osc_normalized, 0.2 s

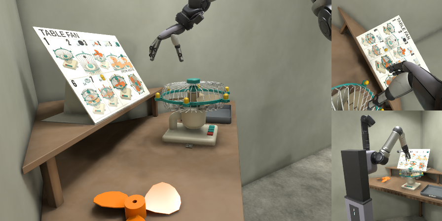R 563 -157 1075, 10 -7 -99, 97 21 8, 81, tips 13 -10 103, 18 89 104, 3 90 105, -11 90 102. Base. Camera 349 541 1096, 30 -92 -27, -95 -30 -4

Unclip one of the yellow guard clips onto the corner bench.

[-0.084, 0.096, 0.115, 0.048, 0.082, 0.144, -1.00, 0.000, 0.000, 0.000, 0.000, 0.000, 0.000, 0.000, 0.000, 0.000, 0.000, 0.000, 0.000, 0.000, 0.000, 0.000]
